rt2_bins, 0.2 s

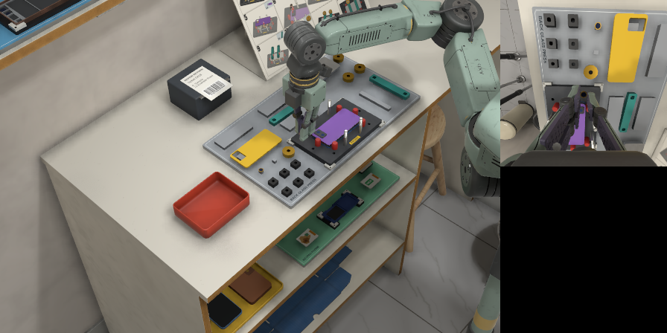R 646 87 931, 0 0 -100, 100 1 0, 11. Base. Camera -127 984 2080, 50 -46 -73, -72 -69 -5

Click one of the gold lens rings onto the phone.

0 120 102 126 128 128 163 237 128 128 128
